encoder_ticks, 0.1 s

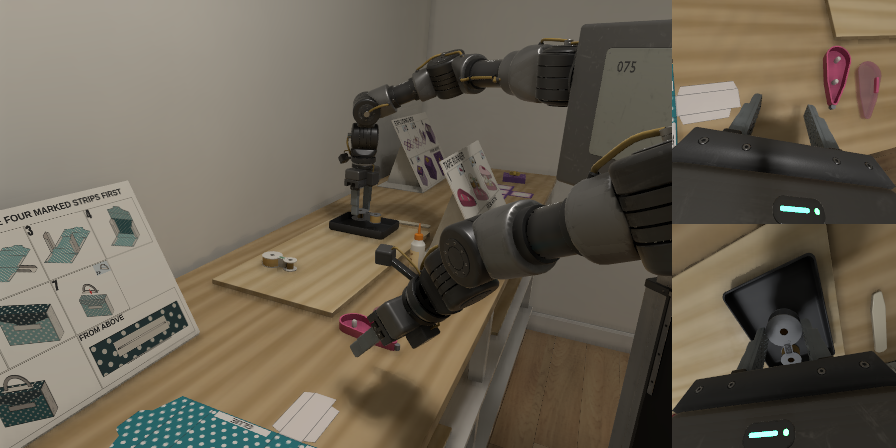R joints 85 90 -114 67 -63 11 -55, 264 -775 74, 0 0 -100, -83 -56 0, 47. L joints 81 12 -116 97 -21 -20 95, 519 -72 77, 26 -60 -75, -92 -40 0, 60. Torso joints 786. Base. Camera 825 586 491, -32 -90 -30, -94 33 4
3013,3078,751,2810,1335,2171,1422,47,2970,2185,727,3149,1809,1816,3134,60,786,0,0,2048

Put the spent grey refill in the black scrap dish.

3010,3071,749,2795,1337,2180,1415,37,2970,2185,727,3149,1809,1816,3134,60,786,0,0,2048
